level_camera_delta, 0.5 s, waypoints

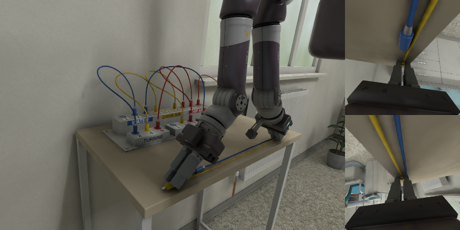R 384 264 680, 52 70 48, -63 -6 78, 12. L 21 265 390, -55 70 -45, 63 0 -78, 12. Base. Camera 284, 2 30 95, 100 -6 0

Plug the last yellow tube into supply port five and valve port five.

R500488500499505504488 L500490500503496499488 B500500500
